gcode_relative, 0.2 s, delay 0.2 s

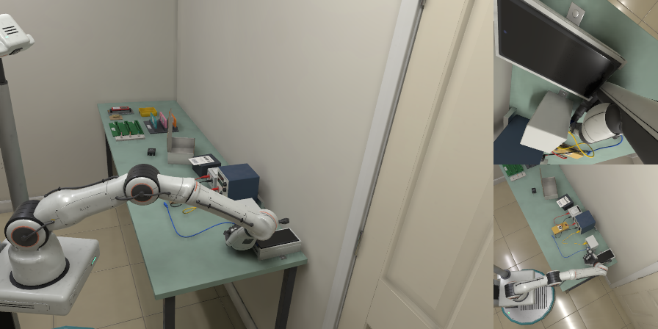R 682 346 53, -34 94 -9, -11 -14 -99, 0, tips 19 63 175, 23 85 177, 9 64 89, -14 61 80, -31 59 73. Base. Camera 654 -966 962, 3 90 -44, 100 1 9

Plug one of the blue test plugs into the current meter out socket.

G91 G1 X-2.9 Y-1.5 Z0.0 A0.1 B-0.3 C-0.2 S0.0
M100 (thumb) -5.6 -25.7 12.8
M100 (index) -5.1 27.3 12.7
